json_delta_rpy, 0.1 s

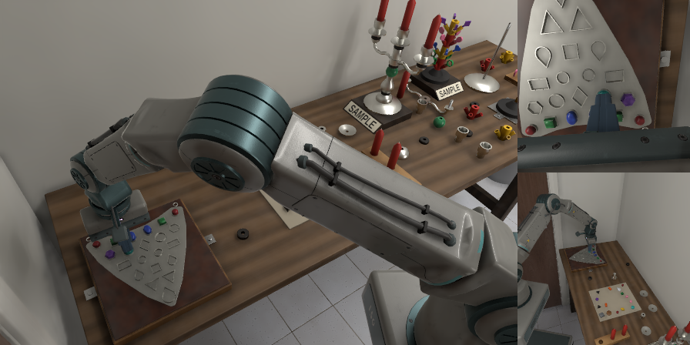R 621 -252 49, 1 1 -100, 88 47 1, 0. Base. Camera 381 229 746, -4 -70 -71, -100 3 2

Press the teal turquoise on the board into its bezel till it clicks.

{"arm": {"position": {"x": 0.0, "y": 0.0, "z": 6.5}}}
